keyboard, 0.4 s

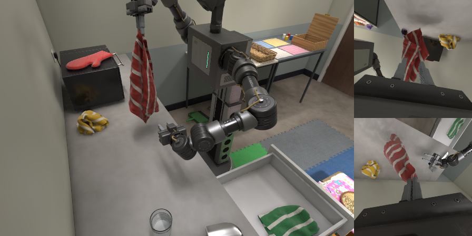R -156 280 950, 5 91 -42, 83 -27 -48, 2. L -56 625 720, -41 25 88, -90 0 -43, 32. Camera 1739, 0 63 78, 100 0 0

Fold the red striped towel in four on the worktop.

R> a1 f1 w1 i1 e11 l5 x2 L> a6 r9 w6 i1
